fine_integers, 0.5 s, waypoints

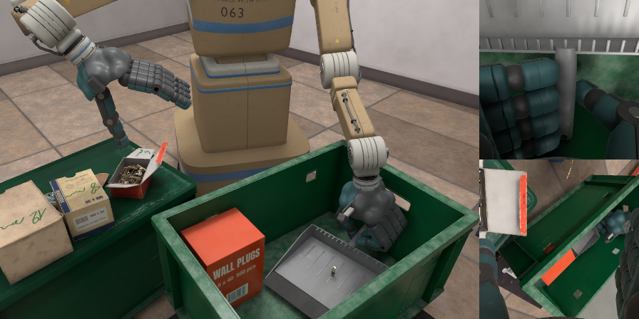R 529 -322 551, 2 60 -80, 8 79 60, 156, tips 0 -96 181, 43 93 184, 14 93 184, -14 93 184, -43 93 184. L 702 189 223, 5 16 -99, -83 -54 -13, 14, tips 0 29 179, 43 -11 146, 14 -11 146, -14 -11 146, -43 -11 146. Camera 1310 -290 931, -81 19 -55, 22 98 0
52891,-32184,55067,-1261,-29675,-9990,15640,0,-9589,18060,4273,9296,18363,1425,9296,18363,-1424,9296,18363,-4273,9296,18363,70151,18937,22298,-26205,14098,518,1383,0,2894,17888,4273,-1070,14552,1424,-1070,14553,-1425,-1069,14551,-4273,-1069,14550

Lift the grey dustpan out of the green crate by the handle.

52888,-32192,55063,-1260,-29680,-9990,15640,0,-9581,18064,4273,9284,18368,1424,9284,18368,-1425,9284,18368,-4273,9284,18368,70054,17911,31015,-25820,15355,-82,0,0,1087,17197,4273,-869,14476,1424,-941,14531,-1424,-941,14531,-4273,-970,14469
